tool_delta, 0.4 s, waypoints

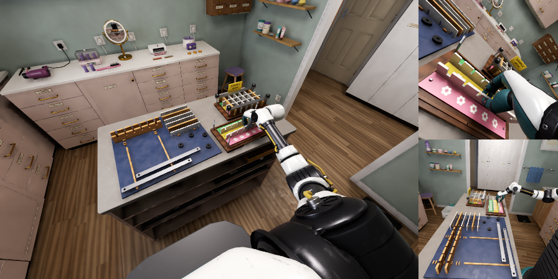R 214 592 634, 2 98 17, -51 -14 85, 1, tips 15 38 124, 23 55 125, 6 54 126, -10 43 56, -22 42 51. Base. Head -26 48. Camera 674, 0 75 67, 100 0 0

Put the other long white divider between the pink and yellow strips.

R503506507514504503499t501516494i499493497m499492496r500500500l501499501 B500500500
